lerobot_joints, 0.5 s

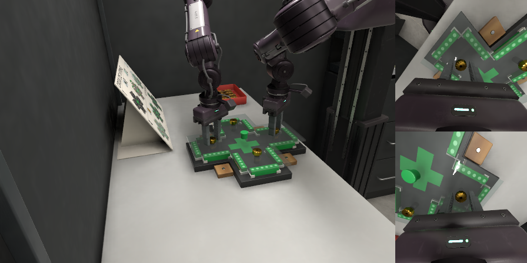R joints 74 25 -111 91 -62 -15 -135, 415 -95 66, 0 0 -100, 94 34 0, 37. L joints 66 -4 -118 102 -69 -29 136, 199 -53 66, 0 0 -100, 87 49 0, 37. Torso joints 909. Base. Camera 747 624 511, -32 -82 -46, -92 39 -6
{"right_j1.pos": 73.6, "right_j2.pos": 25.3, "right_j3.pos": -111.1, "right_j4.pos": 91.0, "right_j5.pos": -62.2, "right_j6.pos": -15.5, "right_j7.pos": -135.4, "right_grip.pos": 34, "left_j1.pos": 65.6, "left_j2.pos": -4.4, "left_j3.pos": -117.8, "left_j4.pos": 101.7, "left_j5.pos": -69.4, "left_j6.pos": -29.0, "left_j7.pos": 136.0, "left_grip.pos": 34, "t1.pos": 908.8, "forward.pos": 0.0, "left.pos": 0.0, "turn_left.pos": 0.0}

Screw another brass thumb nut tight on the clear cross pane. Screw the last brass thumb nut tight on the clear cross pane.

{"right_j1.pos": 73.6, "right_j2.pos": 25.4, "right_j3.pos": -111.0, "right_j4.pos": 91.0, "right_j5.pos": -62.2, "right_j6.pos": -15.3, "right_j7.pos": -135.5, "right_grip.pos": 0, "left_j1.pos": 65.6, "left_j2.pos": -4.3, "left_j3.pos": -117.8, "left_j4.pos": 101.8, "left_j5.pos": -69.5, "left_j6.pos": -28.9, "left_j7.pos": 136.0, "left_grip.pos": 0, "t1.pos": 908.8, "forward.pos": 0.0, "left.pos": 0.0, "turn_left.pos": 0.0}
